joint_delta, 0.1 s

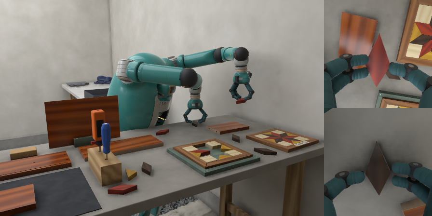R joints 103 18 -87 109 81 -79 76, 292 89 12, 1 0 -100, 80 60 1, 39, tips 0 -28 129, 12 28 130, -12 28 131. L joints 114 39 -81 73 -83 94 35, 564 74 180, 4 11 -99, 93 -38 -1, 29, tips 0 24 130, 12 -22 132, -12 -22 132. Torso joints 447. Base. Camera 923 -1303 432, -51 83 -21, 85 52 -1

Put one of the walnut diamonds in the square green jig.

R500500500500500500500503t500500501i500499500m500499500 L500500500500500500500485t500486492i500512494m500510496
